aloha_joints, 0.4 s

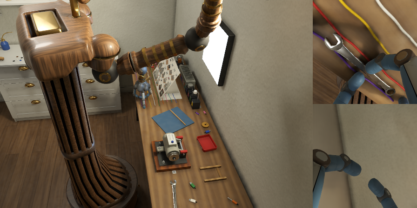R joints 21 107 33 85 -30 -56 -134, 483 -840 2134, 42 -81 41, 91 41 -10, 25, tips 0 -22 163, 144 0 160, 0 22 163, -146 -1 157. L joints -99 -42 64 109 -143 88 23, 495 267 829, 0 0 -100, 95 -30 0, 9, tips 0 15 164, 122 0 174, 1 -14 162, -121 0 174. Torso joints 530. Base. Camera -172 -1262 2166, 36 68 -64, 89 -45 2
[-1.729, -0.727, 1.120, 1.894, -2.504, 1.528, 0.403, 0.05, 0.000, 0.015, 0.164, 0.122, 0.000, 0.174, 0.001, -0.014, 0.162, -0.121, 0.000, 0.174, 0.362, 1.869, 0.578, 1.479, -0.517, -0.969, -2.344, 0.13, 0.000, -0.022, 0.163, 0.144, 0.000, 0.160, 0.000, 0.022, 0.163, -0.146, -0.001, 0.157, 0.530, 0.000, 0.000, 0.000]

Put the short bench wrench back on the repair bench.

[-1.729, -0.725, 1.118, 1.886, -2.505, 1.522, 0.400, 0.11, 0.000, 0.021, 0.163, 0.133, 0.000, 0.168, 0.000, -0.020, 0.162, -0.134, 0.000, 0.166, 0.362, 1.870, 0.578, 1.477, -0.519, -0.969, -2.343, 0.13, 0.000, -0.023, 0.163, 0.146, 0.000, 0.158, 0.000, 0.023, 0.163, -0.146, -0.001, 0.158, 0.530, 0.000, 0.000, 0.000]
